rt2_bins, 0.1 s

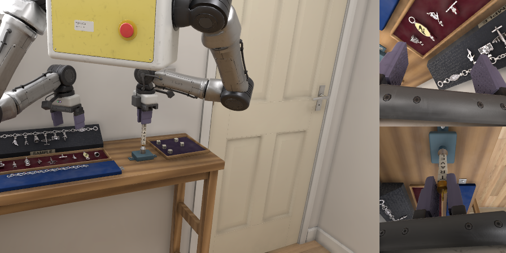R 299 9 154, 0 0 -100, -64 -77 0, 15. L 202 258 133, 2 -11 -99, 28 96 -10, 94. Base. Camera -922 -379 567, 93 16 -32, 20 -98 8

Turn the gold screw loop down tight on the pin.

0 128 128 128 128 128 101 233 128 128 128 128 128 128 0 128 128 128
